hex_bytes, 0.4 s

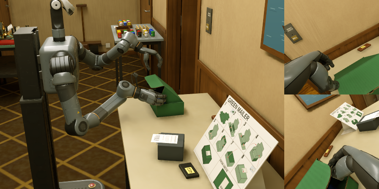R 103 686 1743, 78 29 56, 53 16 -83, 0, tips 17 37 124, 24 53 124, 6 54 125, -13 51 122. L 61 577 1948, 23 96 -18, -97 20 -17, 45, tips 16 -16 124, 26 -77 125, 6 -77 124, -15 -77 121. Base. Camera 1605, -1 36 93, 100 2 0

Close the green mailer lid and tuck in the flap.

800800800800800800FFF8128028008008008008008008008008008009DB76979D6FA6CFB1C882800800800800800800800800800800800800800800800
